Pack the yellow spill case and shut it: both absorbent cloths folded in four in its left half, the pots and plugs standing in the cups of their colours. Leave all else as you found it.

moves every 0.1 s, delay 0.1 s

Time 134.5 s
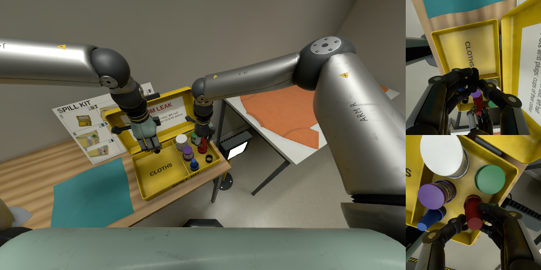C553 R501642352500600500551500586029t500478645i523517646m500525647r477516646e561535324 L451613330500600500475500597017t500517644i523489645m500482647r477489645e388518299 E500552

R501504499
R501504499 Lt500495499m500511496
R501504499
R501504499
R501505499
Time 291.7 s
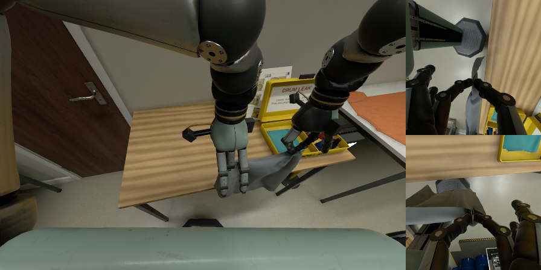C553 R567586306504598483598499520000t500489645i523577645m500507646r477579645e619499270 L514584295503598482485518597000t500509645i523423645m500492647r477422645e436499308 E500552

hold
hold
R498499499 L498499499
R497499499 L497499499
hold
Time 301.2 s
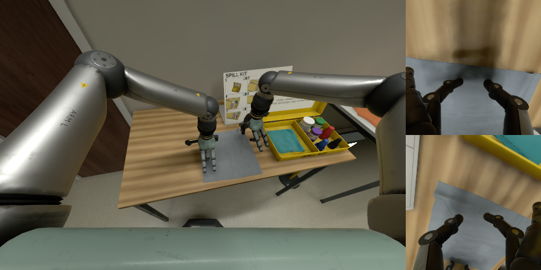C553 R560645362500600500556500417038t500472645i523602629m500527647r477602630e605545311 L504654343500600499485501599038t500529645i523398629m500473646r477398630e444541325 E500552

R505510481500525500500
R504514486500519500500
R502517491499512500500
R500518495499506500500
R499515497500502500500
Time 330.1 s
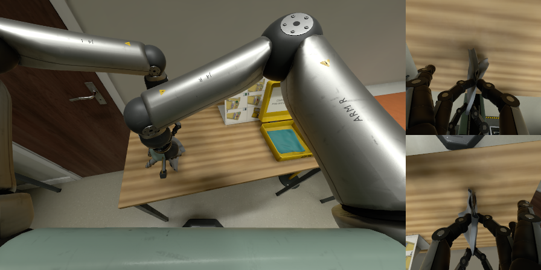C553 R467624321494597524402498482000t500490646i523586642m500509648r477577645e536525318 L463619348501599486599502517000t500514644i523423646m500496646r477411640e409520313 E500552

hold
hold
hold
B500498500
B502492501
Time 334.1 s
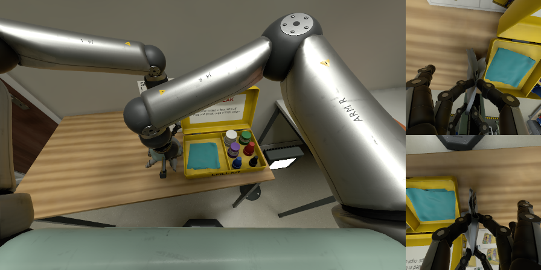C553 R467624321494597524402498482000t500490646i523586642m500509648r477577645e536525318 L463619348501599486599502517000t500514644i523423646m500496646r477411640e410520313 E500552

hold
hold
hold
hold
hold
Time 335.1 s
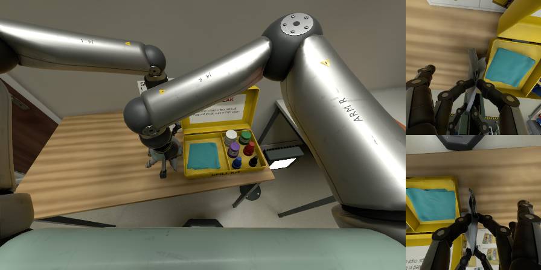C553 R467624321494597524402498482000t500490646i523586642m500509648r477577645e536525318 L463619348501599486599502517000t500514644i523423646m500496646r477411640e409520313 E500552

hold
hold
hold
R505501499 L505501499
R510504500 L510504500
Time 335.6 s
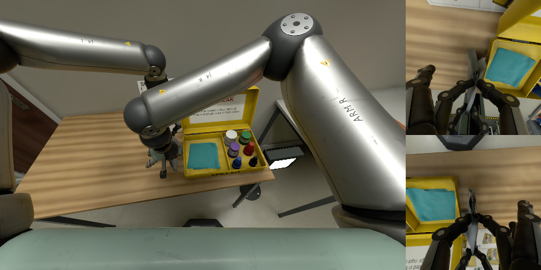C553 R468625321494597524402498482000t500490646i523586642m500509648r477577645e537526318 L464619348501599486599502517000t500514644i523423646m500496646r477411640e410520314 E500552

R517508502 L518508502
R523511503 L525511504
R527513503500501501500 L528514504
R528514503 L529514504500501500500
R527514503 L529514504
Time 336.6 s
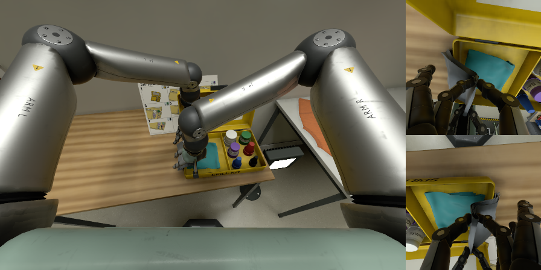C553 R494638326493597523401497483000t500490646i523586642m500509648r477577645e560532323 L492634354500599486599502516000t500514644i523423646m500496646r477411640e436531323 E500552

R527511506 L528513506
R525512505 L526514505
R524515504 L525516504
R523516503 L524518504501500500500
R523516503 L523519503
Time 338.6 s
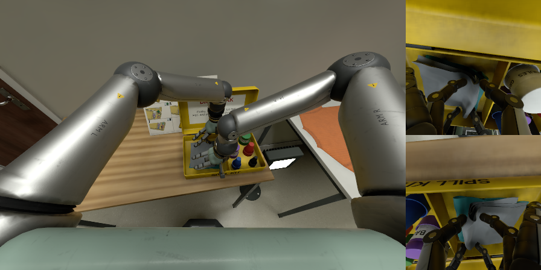C553 R516651330494597523401497484023t500479645i523598633m500520646r477602629e580540322 L514648358500599486599502516022t500520645i523398629m500481646r477401633e462545323 E500552

R499464493 L498463497r500496496
R498457488e502469491 L496457495r500498498
R497460485 L495460494
R496471486500500499500 L494471494
R497484492 L496483497
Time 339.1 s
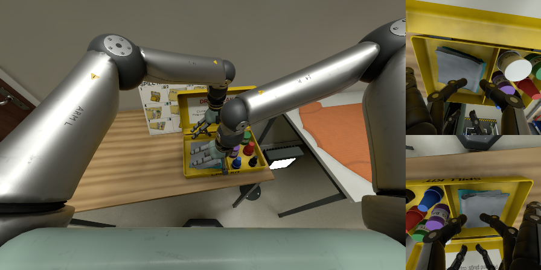C553 R515631325494597524401497484023t500479645i523598633m500520646r477602629e583527318 L513629357500599486599502516022t500520645i523397629m500481646r477398629e458533322 E500552

L498495499
hold
hold
hold
R499498498
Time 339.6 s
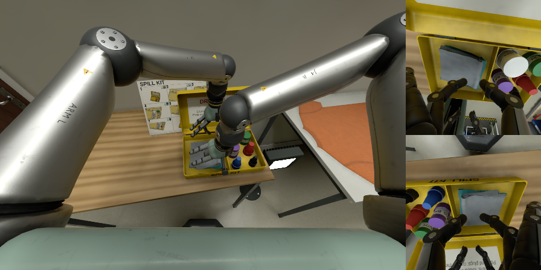C553 R515629324494597523401498484023t500479645i523598633m500520646r477602629e582524317 L513626356500599486599502516022t500520645i523397629m500481646r477398629e457530321 E500552

L498499498
L497499498
hold
hold
hold
L497495499501496501500
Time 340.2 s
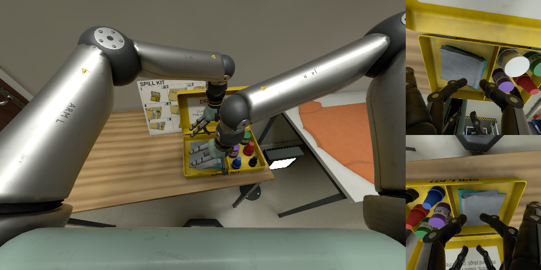C553 R515629324494597523401498484023t500479645i523598633m500520646r477602629e582524317 L512626356500599486599502516022t500520645i523397629m500481646r477398629e456530322 E500552

L494490501502492501500
L488483503504486502500
L483477504505480503500e485483497
L479471506506474503500e482477494
L477468508507471503500e482475492
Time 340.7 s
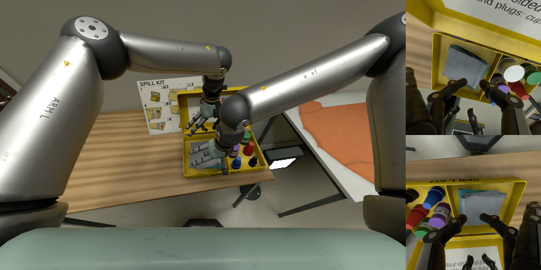C553 R515629324494597523401498484023t500479645i523598633m500520646r477602629e582524317 L507618358499600492591504541022t500520645i523397629m500481646r477398629e448523320 E500552

L476466510508469502500e482475491
L476466511508469501500e484475490
L476467512508469501500e486478489
L477468513508469500500e487482490
L476468514508469499500e488481488
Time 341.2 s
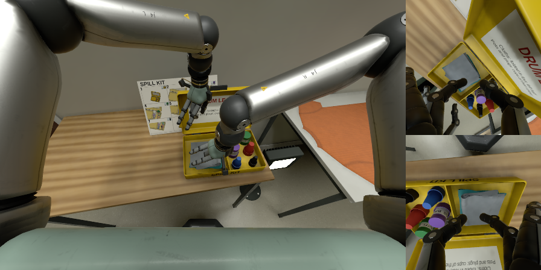C553 R515629324494597523401498484023t500479645i523598633m500520646r477602629e582524317 L494600366497600507553496585022t500520645i523397629m500481646r477398629e438509315 E500552

L476468513508470498500e488482488
L476467512509469497500e486486490
L476469511509470497500e488484488
L478472510507474496500e491486489
L482476508506478496500e492491492
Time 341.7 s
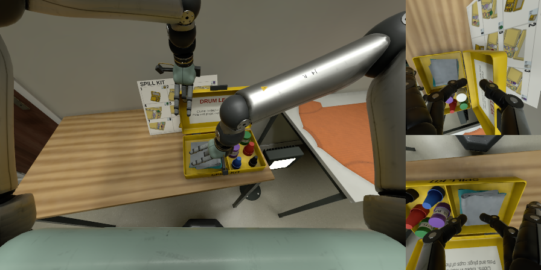C553 R515629324494597523401498484023t500479645i523598633m500520646r477602629e582524317 L481583373495598520498480598022t500520645i523397629m500481646r477398629e430500307 E500552

R500500499 L487483505505484497500e496495495
L492489503504490499500e499495496
L496494501502495500500
hold
hold
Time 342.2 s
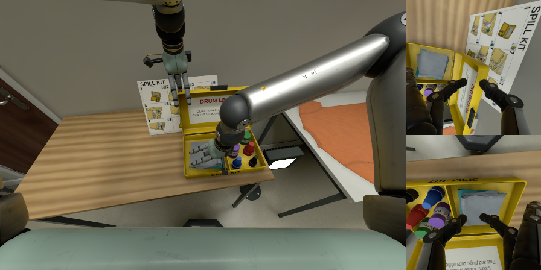C553 R515629324494597523401498484023t500479645i523598633m500520646r477602629e582524317 L476576376493597525476474593022t500520645i523397629m500481646r477398629e428497305 E500552

L500499499500500500500
Lt500501500
L500500498t500508503i500504503m500492502r500504503
Lt500526506i500513510m500475505r500513510
Lt500541504i500522514m500462503r500522514
Lt500546498i500524514m500454498r500524514
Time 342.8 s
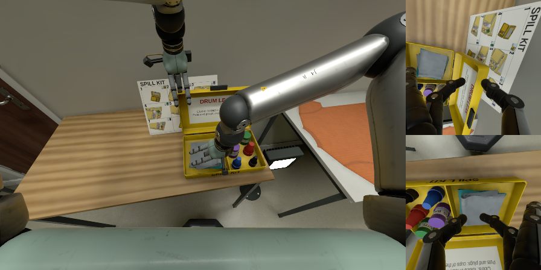C553 R515629324494597523401498484023t500479645i523598633m500520646r477602629e582524317 L476576376493597525476474593038t500528648i523402633m500473649r477402633e428497305 E500552

hold
Lt500521494
Lt500511497
Lt500506498
Lt500503499
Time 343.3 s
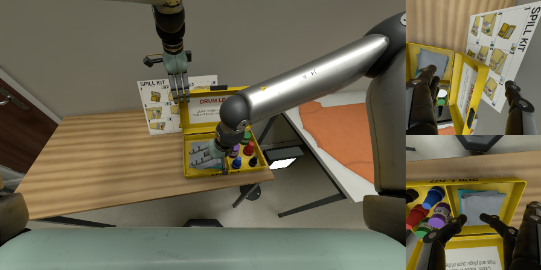C553 R515629324494597523401498484023t500479645i523598633m500520646r477602629e582524317 L476576376493597525476474593126t500574646i523425646m500427647r477425646e428497305 E500552

Lm500499499 B495493496
B488481488
B480468480
B474459474
B470454472
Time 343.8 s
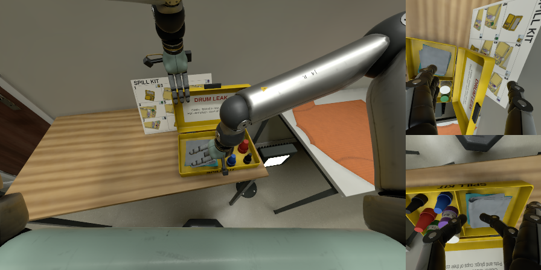C553 R516629323495597523401499484023t500479645i523598633m500520646r477602629e585524315 L477577375494597525476475594126t500575645i523425646m500426647r477425646e431497303 E500552

B471455473
B475461476
B482472482
B490484489
hold
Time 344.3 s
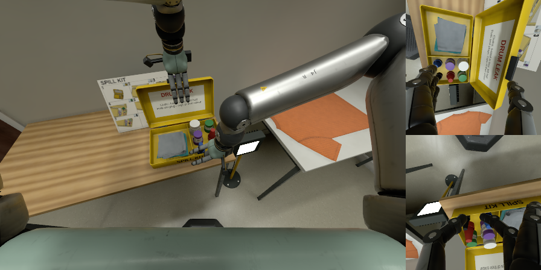C552 R514629325494597524401497484023t500479645i523598633m500520646r477602629e579524319 L475576377493596525476473593126t500576645i523425646m500426646r477425646e426497306 E500552

hold
hold
L502498497
hold
hold
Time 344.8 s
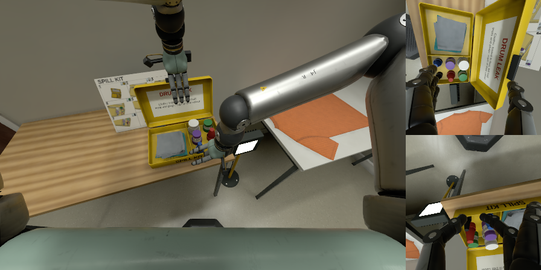C553 R515629324494597523401498484023t500479645i523598633m500520646r477602629e583524316 L476577376494597525476474594126t500576645i523425646m500426646r477425646e429497304 E500552

hold
hold
hold
hold
R506499498499500500500 L498500503t500497500i500504500m500504500r500504500
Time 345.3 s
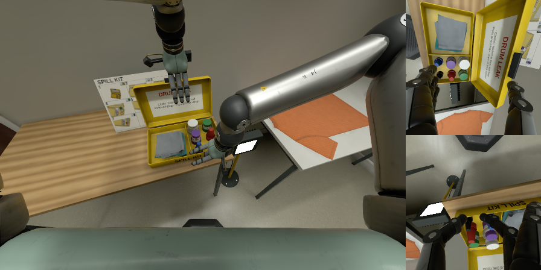C553 R515629324494597523401498484023t500479645i523598633m500520646r477602629e582524317 L476576376493597525476474594126t500576645i523425646m500426646r477425646e429497305 E500552

R515499496498500499500 L496501509t500493500i500507500m500507500r500507500
R526499495496500499500 L494505517t500491500i500510500m500510500r500509500
R535499494493500498500 L491508525t500490500i500510500m500510500r500510500
R544500494491500498500 L489509532t500491499i500510500m500510500r500511500
R549500493490500497500e543502477 L487510537t500492499i500510500m500511500r500511500
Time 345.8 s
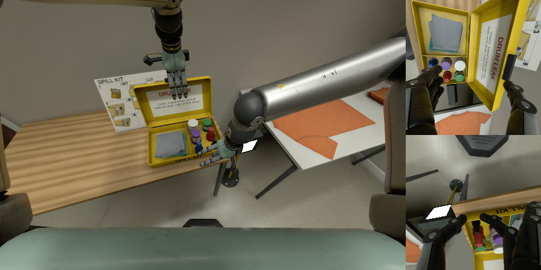C553 R528629322496599515401499484023t500479645i523598633m500520646r477602629e598525311 L472579386493597525476474594109t500565646i523438647m500438647r477437647e432502310 E500552

R546499492491500497500e538502477 L485511538t500494499i500511500m500511500r500511500
R538499493493500498500e530502479 L485510537t500494500i500511500m500512500r500511500
R528499495495500498500 L485509534t500493500i500510500m500505500r500504500
R517499496496500498500 L488508529t500492500i500505500m500505500r500504500
R507499498 L491505520t500491500i500503500r500504500e522526511
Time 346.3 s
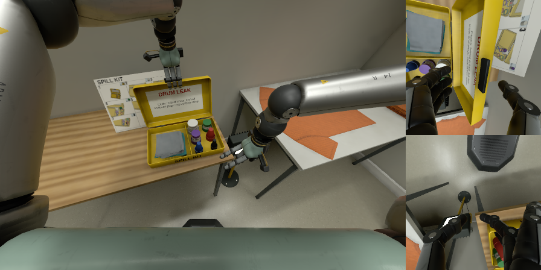C553 R547629319499600502401499484023t500479645i523598633m500520646r477602629e612526301 L465585405493597524476475594087t500557645i523452647m500452647r477451647e442512316 E500552

L493503512t500501500m500502500r500502500e516521508
L496501504t500497500i500505500m500505500r500504500e509512504
Lt500499500i500501500m500501500r500501500e505506502
Lt500495500r500501500
Lt500495500i500501500m500501500r500502500
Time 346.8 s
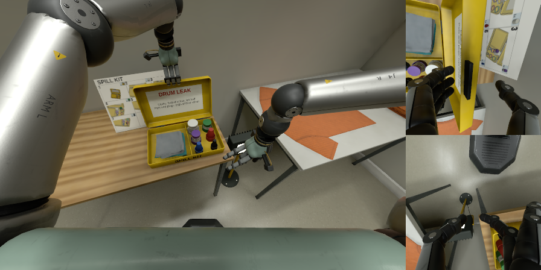C553 R549629318500600500401500484023t500479645i523598633m500520646r477602629e613526300 L463587412494597525476474594077t500551645i523456647m500456647r477455647e449519319 E500552

Lt500490500i500504500m500504500r500505500
Lt500498500i500499500m500499500r500500499
Lr500499500
R498499499 L499500497
hold
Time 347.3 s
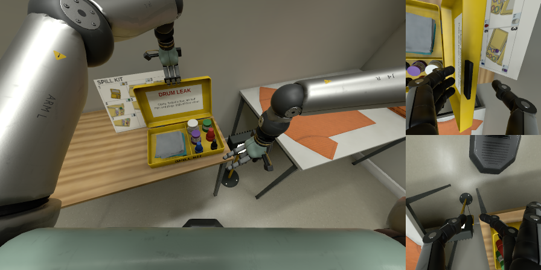C553 R549629318500600500401500484023t500479645i523598633m500520646r477602629e613526300 L463587412493597525476474594071t500545645i523456647m500456647r477456646e449519319 E500552

hold
hold
L499503497
L499508497
L499517497
L498524497
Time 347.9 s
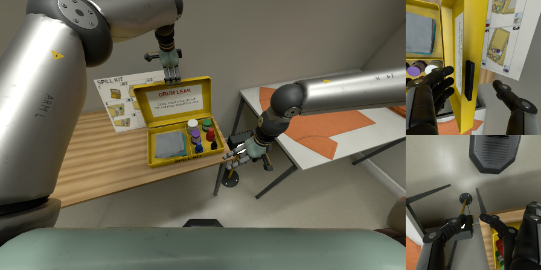C553 R549629318500600500401500484023t500479645i523598633m500520646r477602629e613526301 L463589411493597525476474594074t500547645i523455647m500455647r477455647e448520319 E500552

L499526495
L500522492t500499500i500502500m500502500r500502500e489513505
L502509485i500501500m500501500r500501500
L504497476t500495500i500503500m500503500r500503500
L506487469t500500499
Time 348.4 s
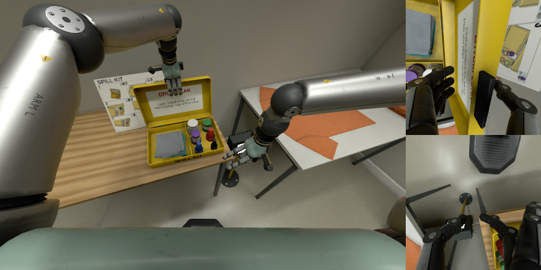C553 R549629318500600500401500484023t500479645i523598633m500520646r477602629e613526300 L464600408493597525476474594073t500547645i523456647m500456647r477456647e440522320 E500552

L508485463i500505500m500505500r500505500
L509487461t500501500i500505500m500505500r500505500
L510489459i500505500m500505500r500505500
L511493458t500497500i500500499m500501500r500500499e484484488
L510497457500500500500t500492500i500501500m500501500r500501500e487482487
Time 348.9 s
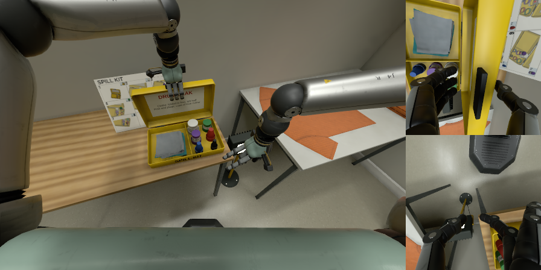C553 R549629318500600500401500484023t500479645i523598633m500520646r477602629e613526301 L469593390493596526476473593068t500548645i523462647m500461647r477462647e426513315 E500552

L511502455501500500500t500487500i500503500m500503500r500503500e487487489
L511507455502500500500
L510513458503500501500t500499500i500498500m500498500r500498500
L509519461504500501500i500497500m500497500r500497500
L509524463505500501500
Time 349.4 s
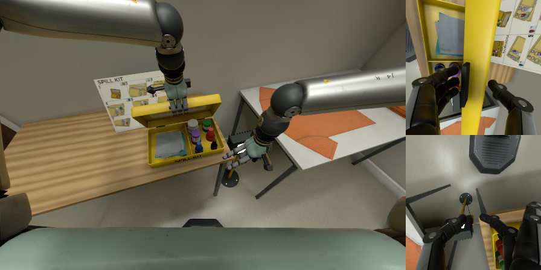C553 R549629318500600500401500484023t500479645i523598633m500520646r477602629e613526301 L475597365492595531476468592058t500538645i523463647m500463647r477463647e418507310 E500552

L508527466506500502500t500502500
L508530469507500502500t500504500i500497500m500497500r500497500e514507508
L507532472507500502500t500502500i500498500m500499500r500498500e520508510
L506533476508500502500t500505500i500495500m500496500r500495500e524513513
L505533479508500502500t500502500i500498500m500498500r500498500e532510511
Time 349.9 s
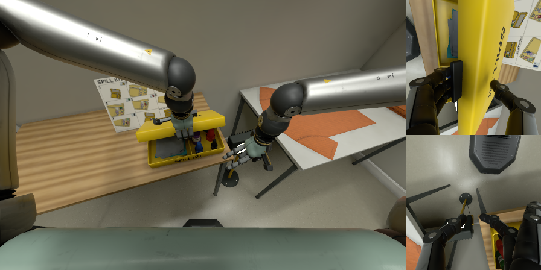C553 R549629318500600500401500484023t500479645i523598633m500520646r477602629e613526301 L479613348489590543478456587065t500542645i523459647m500459647r477459647e427512315 E500552

L503532483508500502500t500505500i500496500m500495500r500496500e536511510
L502529487508500502500t500507500i500493500m500492500r500493500e536515510
L501527490507500502500i500493500m500491500r500492500e537513507
L500525492506500502500t500502500i500497500m500496500r500497500e539510502
L500520494506500502500t500503500i500497499m500497499r500497499e533512502
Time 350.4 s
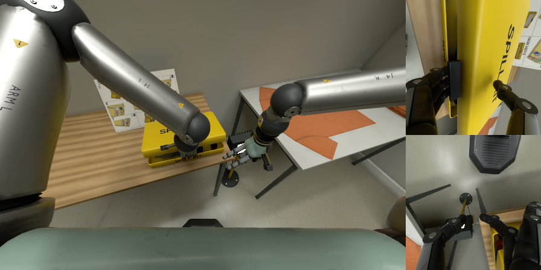C553 R549629318500600500401500484023t500479645i523598633m500520646r477602629e613526301 L481631342486582556480442579082t500549645i523450647m500449647r477450647e448518319 E500552

L500517495505500501500t500503500i500497500m500500499r500497500e525515503
R499499499 L499516496504500501500t500504500
L499514497504500501500i500498500m500501500r500498500
L499513498i500501500r500501500
L499512498502500500500t500501500i500502500r500502500
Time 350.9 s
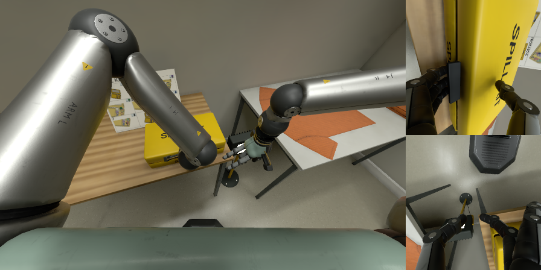C553 R549629318500600500401500484023t500479645i523598633m500520646r477602629e613526301 L481639340484576562481436574086t500552645i523447647m500449646r477446647e459525320 E500552

L499510498
L499509498r500502500
L499509499
L499506500t500497500
hold
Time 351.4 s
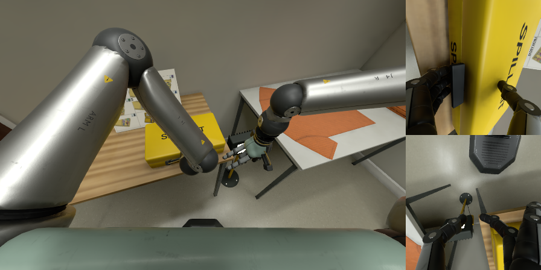C553 R549629319500600500401500484023t500479645i523598633m500520646r477602629e613526302 L481644340484574565481433572090t500556644i523448647m500449646r477449646e463531321 E500552

L499504500498500500500t500494501
Lt500493501
L499503500t500492501
Lt500494502i500498500m500498500r500498500
L499502499t500497502i500495500m500494500r500495500
L499500498t500498502r500495500
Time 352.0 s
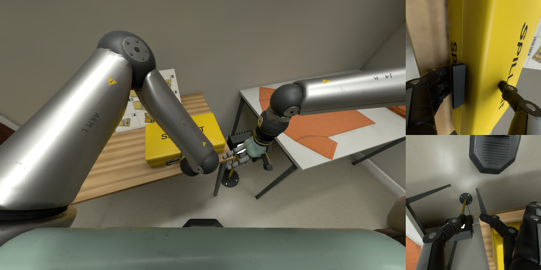C553 R549629319500600500401500484023t500479645i523598633m500520646r477602629e613526302 L481645340483574565481433572091t500557644i523448647m500448646r477448647e464531321 E500552

L500498496t500498502r500496500
L500496493t500498502
L502494486
L504492481498500499500t500498501
L503488485494500499500t500501499
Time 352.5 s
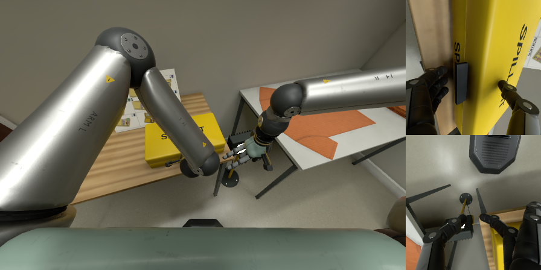C553 R549629318500600500401500484023t500479645i523598633m500520646r477602629e613526301 L482643337484575564481434573096t500557646i523444647m500443646r477443647e465530319 E500552

L501484493490500498500t500502499
L498480500487500496500t500503499
L497478504485500496500t500502499
L497477506484500496500e445478494
L498477506485500496500
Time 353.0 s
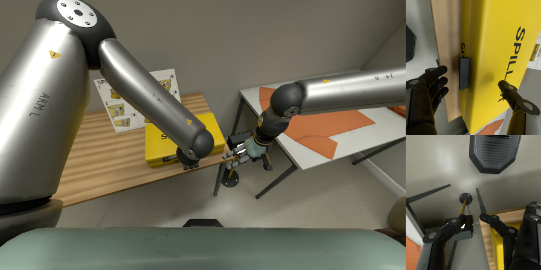C553 R549629319500600500401500484023t500479645i523598633m500520646r477602629e613526301 L483633334488588545478453586097t500558645i523444647m500443646r477443647e441517319 E500552

L499476505485500495500
L499476505484500495500
L498477506484500496500
L497479506485500496500
L498483505488500497500
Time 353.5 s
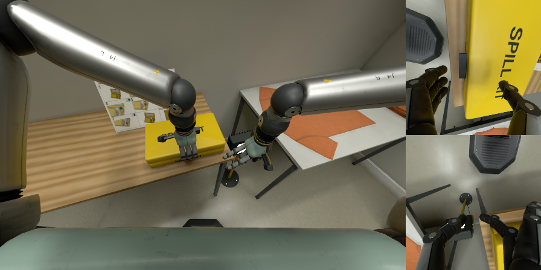C553 R549629319500600500401500484023t500479645i523598633m500520646r477602629e613526301 L482622337495598520476479595098t500559645i523444647m500443646r477443647e424513315 E500552

L499487503491500498500
L499493501495500499500
hold
hold
hold
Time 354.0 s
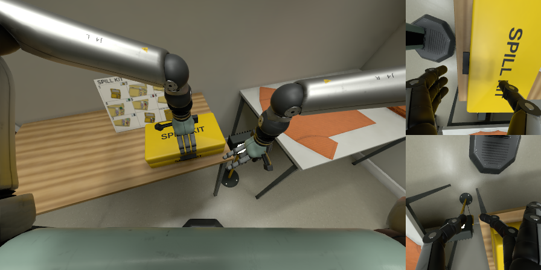C553 R549629318500600500401500484023t500479645i523598633m500520646r477602629e613526301 L482616338498600506476494597098t500559645i523444647m500443646r477443647e419512313 E500552

hold
hold
L500499499
hold
hold
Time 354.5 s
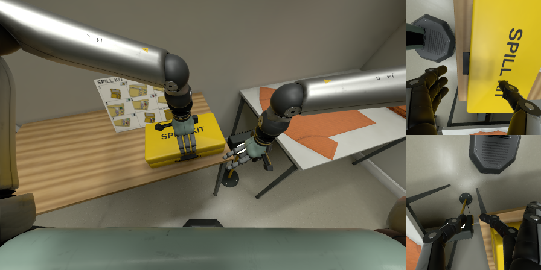C553 R549629318500600500401500484023t500479645i523598633m500520646r477602629e613526301 L482616338498600506475494597098t500559645i523444647m500443646r477443647e419512313 E500552

hold
hold
hold
hold
hold
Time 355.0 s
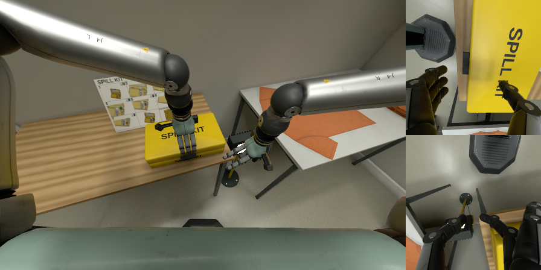C553 R549629318500600500401500484023t500479645i523598633m500520646r477602629e613526301 L482616338498600506475494597098t500559645i523444647m500443646r477443647e419512313 E500552

done
